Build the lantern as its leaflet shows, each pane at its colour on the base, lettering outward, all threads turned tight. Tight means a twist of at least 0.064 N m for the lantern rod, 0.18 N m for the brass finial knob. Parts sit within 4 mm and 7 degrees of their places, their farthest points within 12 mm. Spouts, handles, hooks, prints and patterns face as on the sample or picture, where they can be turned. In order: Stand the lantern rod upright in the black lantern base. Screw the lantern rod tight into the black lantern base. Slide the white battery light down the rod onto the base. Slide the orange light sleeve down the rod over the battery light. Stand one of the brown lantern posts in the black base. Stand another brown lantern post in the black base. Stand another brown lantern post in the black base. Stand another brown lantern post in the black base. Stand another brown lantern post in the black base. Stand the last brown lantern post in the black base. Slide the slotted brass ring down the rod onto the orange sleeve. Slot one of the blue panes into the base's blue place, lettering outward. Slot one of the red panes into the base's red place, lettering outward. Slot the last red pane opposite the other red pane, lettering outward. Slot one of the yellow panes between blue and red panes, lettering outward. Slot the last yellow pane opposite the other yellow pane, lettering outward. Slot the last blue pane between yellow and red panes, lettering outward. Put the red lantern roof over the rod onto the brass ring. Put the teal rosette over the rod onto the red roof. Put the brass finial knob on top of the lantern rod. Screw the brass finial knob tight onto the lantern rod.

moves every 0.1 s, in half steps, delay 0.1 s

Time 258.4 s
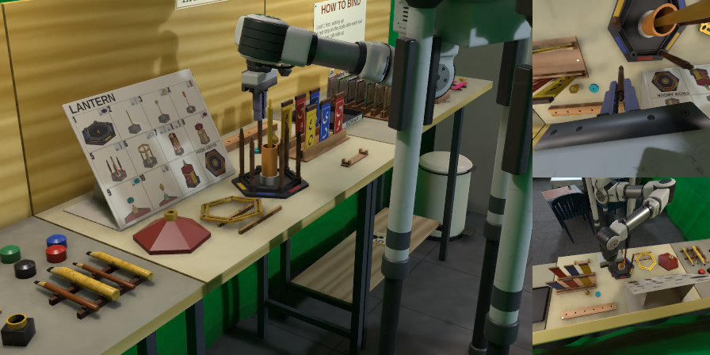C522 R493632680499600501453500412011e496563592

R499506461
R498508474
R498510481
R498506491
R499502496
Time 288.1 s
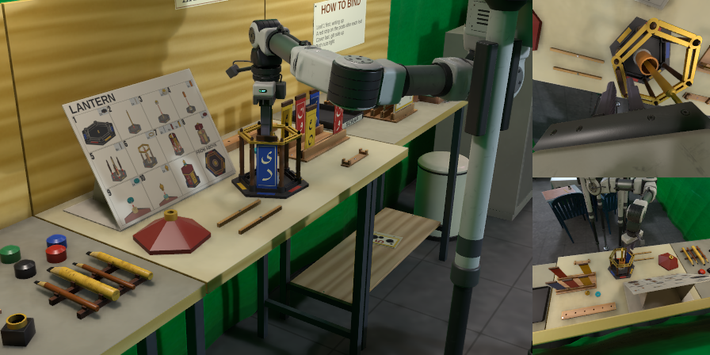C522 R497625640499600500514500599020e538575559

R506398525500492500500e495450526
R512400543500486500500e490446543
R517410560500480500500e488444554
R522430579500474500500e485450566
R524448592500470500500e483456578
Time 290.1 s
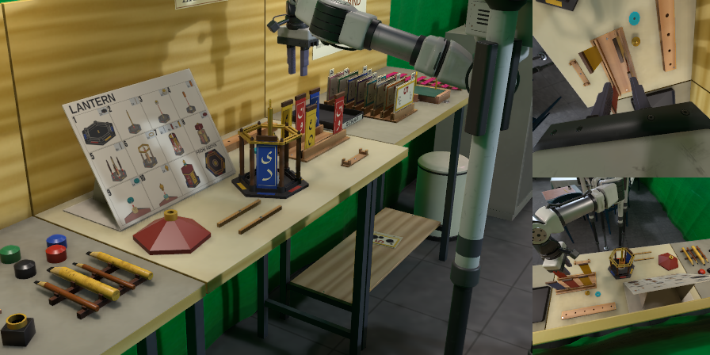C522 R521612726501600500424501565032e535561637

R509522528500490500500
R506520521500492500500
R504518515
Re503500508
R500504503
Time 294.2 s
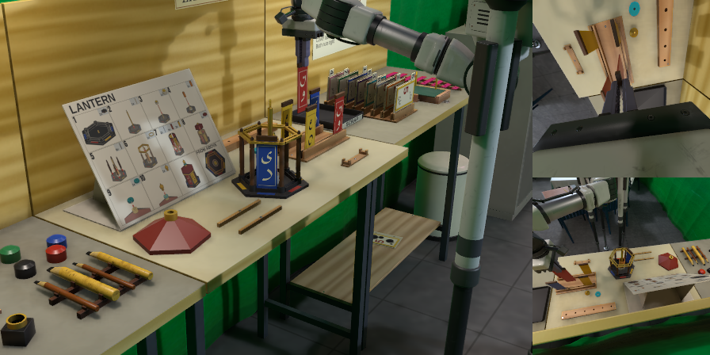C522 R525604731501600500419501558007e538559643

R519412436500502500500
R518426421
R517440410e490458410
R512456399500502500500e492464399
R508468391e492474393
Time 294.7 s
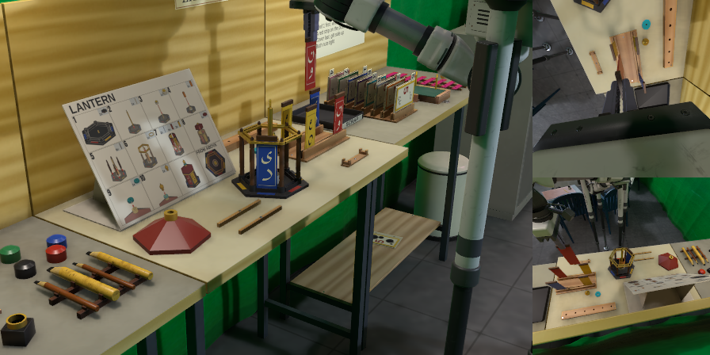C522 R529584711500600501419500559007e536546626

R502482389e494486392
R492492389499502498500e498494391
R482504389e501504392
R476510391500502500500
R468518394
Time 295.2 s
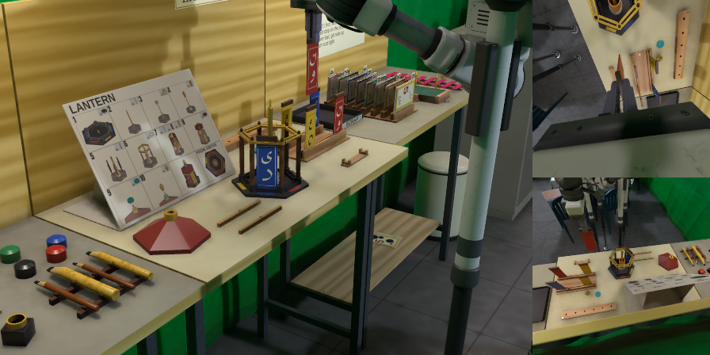C522 R527582683500600500420500560007e536543597

R462524396e509524406
R453528400500502500500e512526413
R450530407e514528422
R455530424e512528439
R463528440e511522454
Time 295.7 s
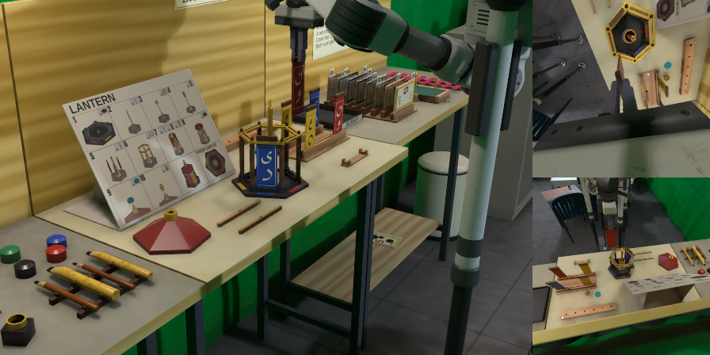C522 R516588657500600501421499561007e538549573

R472522459
R478518471498502501500
R483516480
R488514487
R494508492
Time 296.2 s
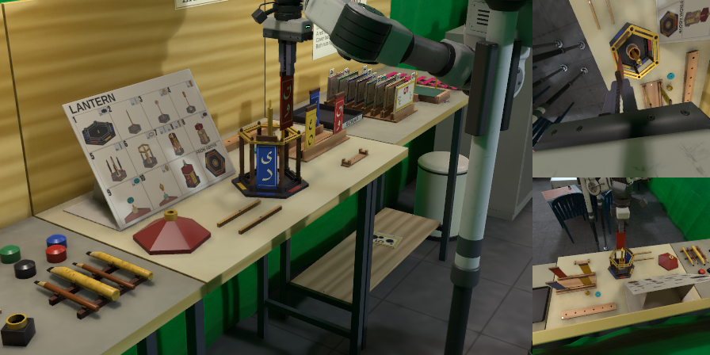C522 R509594648499600500422499562007e540555564

hold
R500500500
hold
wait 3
R508500497500498500500
R514502492
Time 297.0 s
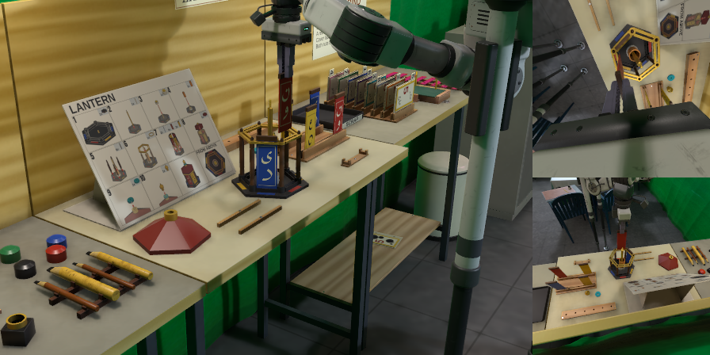C522 R509594648499600500422499562007e540555564

R517502490
R516502491500498500500
R508506494
R502510499e502500496
R500514500e500502497
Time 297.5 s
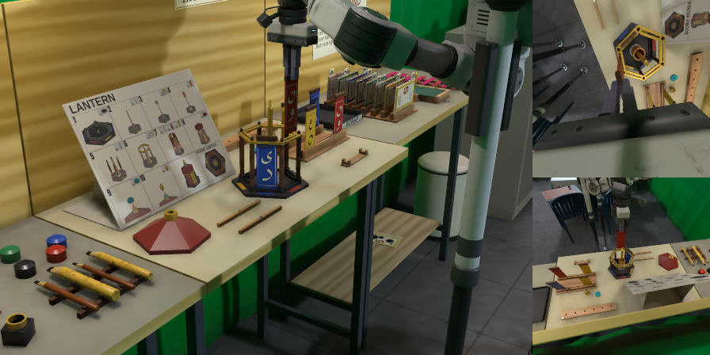C522 R512595646499600500421499561007e541555561

R500516500e500504497
R500516500e499508496
R500512500e499506498
R500506500e500502497
hold
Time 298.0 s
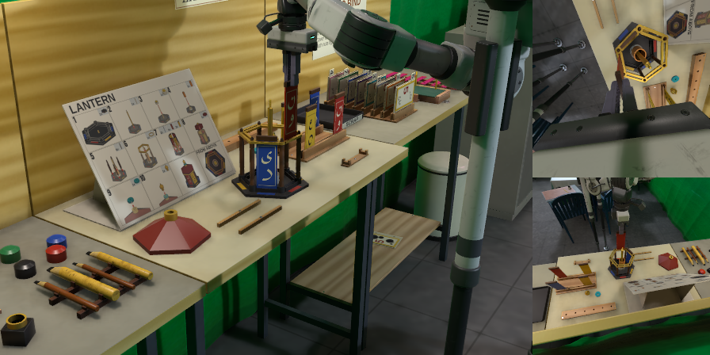C522 R512599646499600500421499561007e541556561

R500500500
hold
R500502500
R500512500
R500528500
R500552500
R500572500e496532488
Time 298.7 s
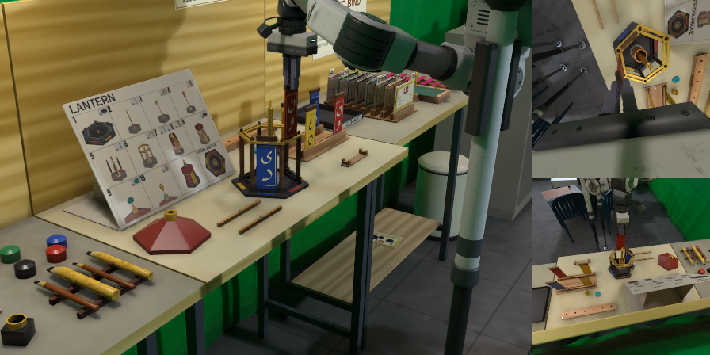C522 R512602646499600500421499561007e541558560

R500582500e496532491
R499580498
R502570499
R500554500
R500536500
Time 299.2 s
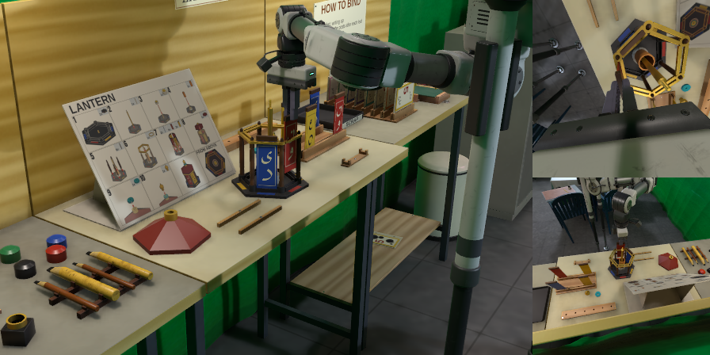C522 R512621645499600500421499561007e539567559

R500522500
R500516500
R500512500
hold
hold
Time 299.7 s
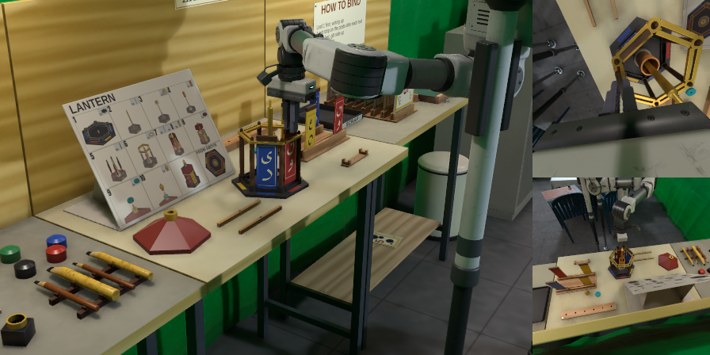C522 R512628645499600500421499561007e539571558

hold
R500506500e502496496
R500514500
R499516498
R500514500500500500513
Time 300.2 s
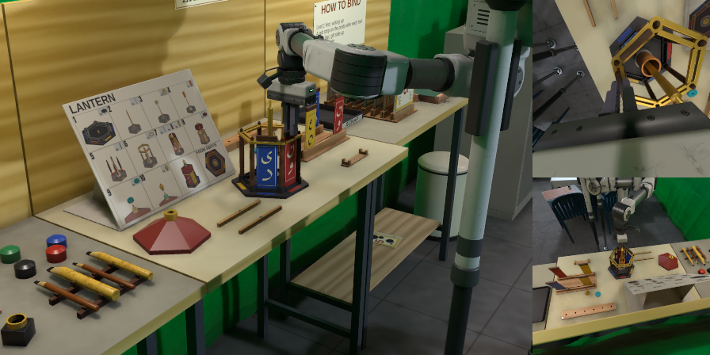C522 R512630645499600500421499561007e539571558

R500508500
hold
hold
hold
hold
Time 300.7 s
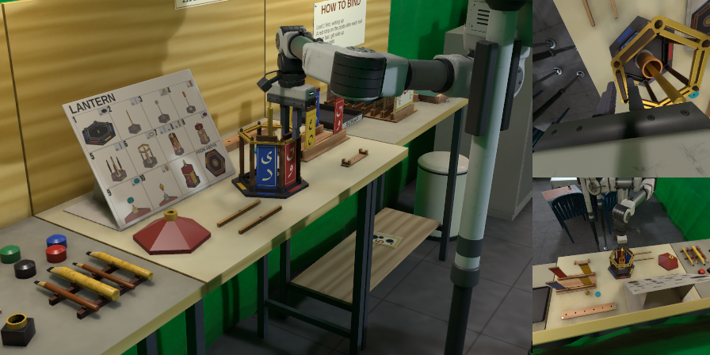C522 R512631645499600500421499561020e538572558

hold
hold
R500484500
R501468504
R508460521
R520462543500500500512e487474532
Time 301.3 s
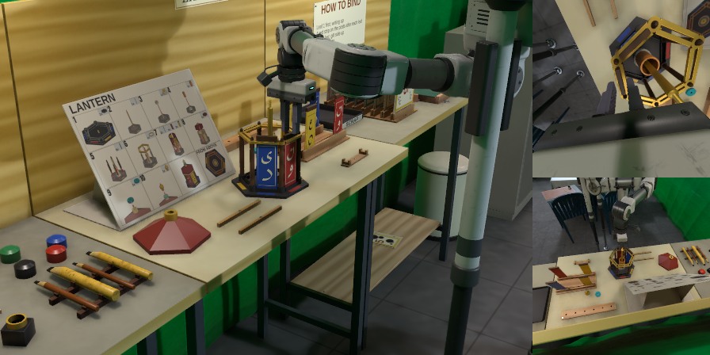C522 R512627646499600500420499561020e539571558

R530470570e476476555
R538478591e469480576
R542486603500498500500e467484590
R544488605e471486594
R542490603e476488595
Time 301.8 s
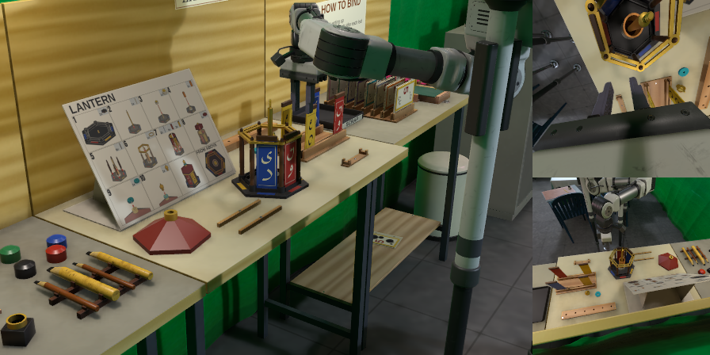C522 R521621667499600500420499560032e532565574

R544490602e480494597
R544492602502498499500e486496598
R542492603e493492600
R542494603e500492603
R542494603e505494604
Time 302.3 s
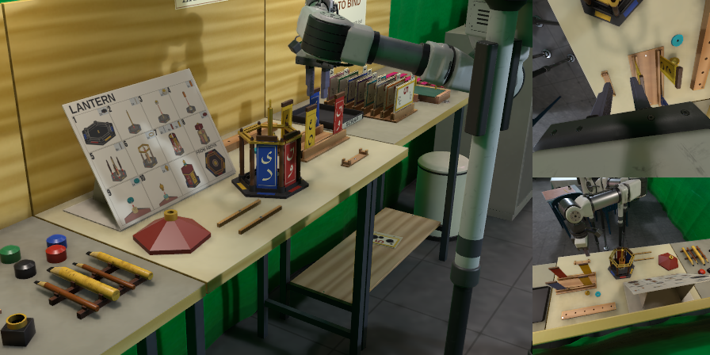C522 R533618694500600501419499559032e528563600

R542496603e511498604
R542496603e516500605
R544498602501498502500e522504603
R543500600e529504598
R537502590e530506587
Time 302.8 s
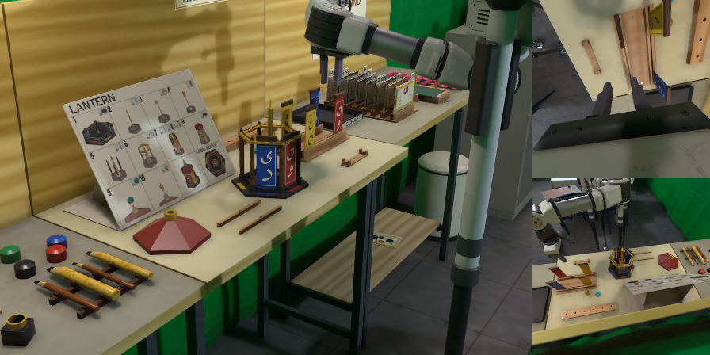C522 R544617721499600501419499559032e531562628

R531502574e528506571
R522504553e523506550
R516504538e518504537
R510506527
R507506520
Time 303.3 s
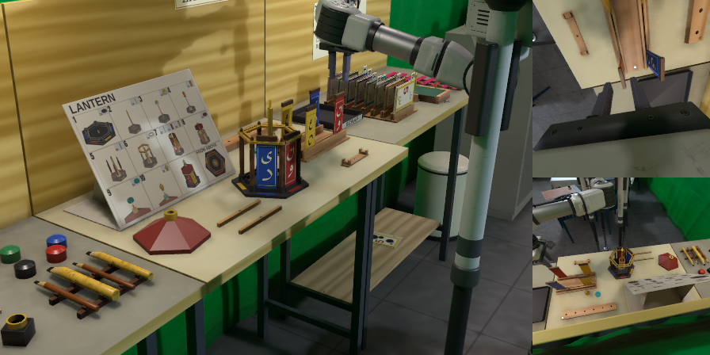C522 R551618737499600501419499558032e538564646

R504506509
R502502503
hold
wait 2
R500512500
R502526499
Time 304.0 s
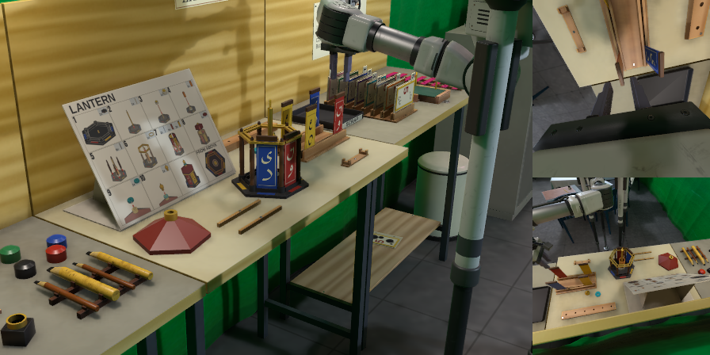C522 R552619738499600501419499558032e539565648

R503540498501500502500
R504546499
R502542499501500502500e496514498
R500532500
R500520500
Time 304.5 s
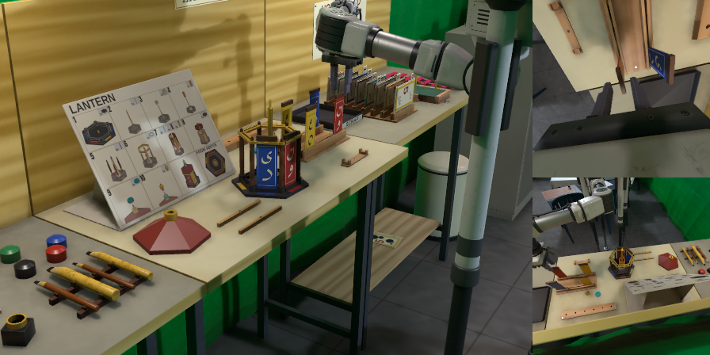C522 R552628738499600502419498558032e538569648

R500514500
R500508500
hold
hold
hold
